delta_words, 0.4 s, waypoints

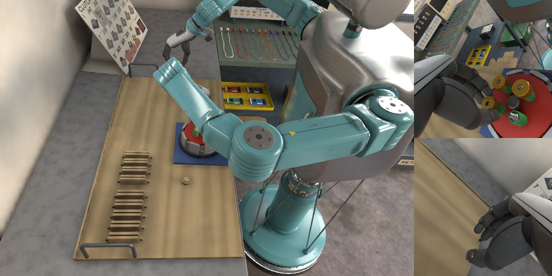R -66 582 945, 0 100 0, -100 0 -4, 26, tips 15 26 125, 24 68 125, 6 67 125. L 15 587 657, -2 100 1, -56 0 -83, 18, tips 15 -30 125, 24 -64 125, 6 -63 125. Base. Camera 1552, 6 72 69, 100 -8 0

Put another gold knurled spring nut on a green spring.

R right 0 open 1t500500500i500500500m500501500 L right 1 down 6 ccw 18 open 6t500503500i500497500m500496500 B500500500
